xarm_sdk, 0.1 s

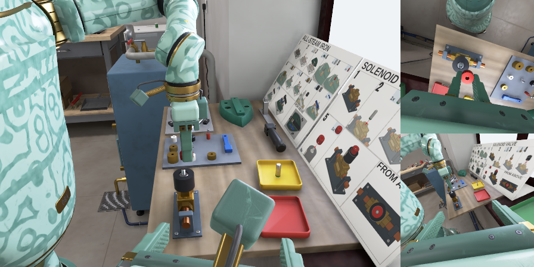R 434 -249 236, 17 92 -36, 98 -20 -4, 110. L 385 92 146, -1 0 -100, -11 99 0, 25. Camera 421 -467 465, -1 90 -45, 100 -1 -5
right.set_servo_cartesian([434.2, -249.5, 235.9, -174.1, -68.7, 73.0])
right.set_gripper_position(850)
left.set_servo_cartesian([385.3, 92.2, 145.8, -179.9, -0.6, -173.8])
left.set_gripper_position(193)

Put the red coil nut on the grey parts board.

right.set_servo_cartesian([434.5, -248.5, 235.9, -174.1, -68.6, 73.0])
left.set_servo_cartesian([397.5, 131.3, 132.0, -179.8, -0.4, -198.3])
left.set_gripper_position(0)
